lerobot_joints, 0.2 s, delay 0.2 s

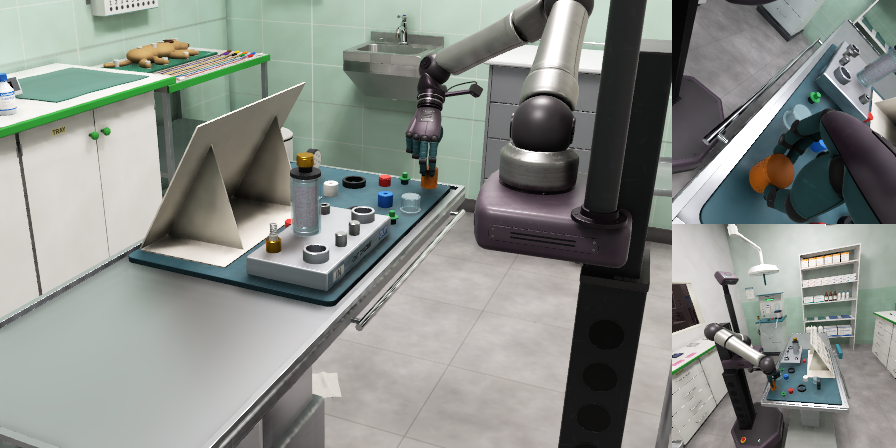R joints 90 57 57 94 -19 78 -124, 330 -268 72, 0 0 -100, -9 100 0, 30, tips 16 24 124, 24 69 125, 6 69 125, -10 40 61, -21 40 55. Torso joints 741. Base. Camera -77 1448 635, 32 -87 -37, -94 -35 0
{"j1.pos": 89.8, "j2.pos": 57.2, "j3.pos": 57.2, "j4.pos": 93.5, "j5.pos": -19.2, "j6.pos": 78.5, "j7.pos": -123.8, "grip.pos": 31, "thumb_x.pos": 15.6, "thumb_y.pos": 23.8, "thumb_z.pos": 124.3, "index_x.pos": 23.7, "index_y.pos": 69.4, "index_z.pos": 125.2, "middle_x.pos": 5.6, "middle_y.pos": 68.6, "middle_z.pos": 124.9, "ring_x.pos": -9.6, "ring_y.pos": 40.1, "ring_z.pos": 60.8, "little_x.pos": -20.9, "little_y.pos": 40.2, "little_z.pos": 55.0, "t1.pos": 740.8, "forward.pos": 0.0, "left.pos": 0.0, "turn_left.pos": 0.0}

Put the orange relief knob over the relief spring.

{"j1.pos": 89.1, "j2.pos": 49.1, "j3.pos": 63.9, "j4.pos": 105.9, "j5.pos": -13.0, "j6.pos": 72.8, "j7.pos": -117.4, "grip.pos": 16, "thumb_x.pos": 14.3, "thumb_y.pos": 33.5, "thumb_z.pos": 122.3, "index_x.pos": 23.5, "index_y.pos": 65.6, "index_z.pos": 124.2, "middle_x.pos": 6.2, "middle_y.pos": 63.0, "middle_z.pos": 123.3, "ring_x.pos": -9.6, "ring_y.pos": 41.0, "ring_z.pos": 56.9, "little_x.pos": -21.2, "little_y.pos": 41.2, "little_z.pos": 51.6, "t1.pos": 740.8, "forward.pos": 0.0, "left.pos": -0.1, "turn_left.pos": 0.0}
